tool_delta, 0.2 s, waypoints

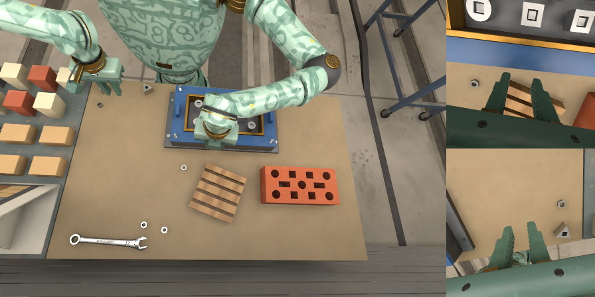R -275 570 364, 0 100 0, -100 0 2, 21. L 35 601 215, 1 100 0, 99 -1 -13, 31. Base. Camera 691, 10 94 32, 99 -10 0

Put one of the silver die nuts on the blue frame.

R500502500499500500500 L468461514501499503500 B500500500
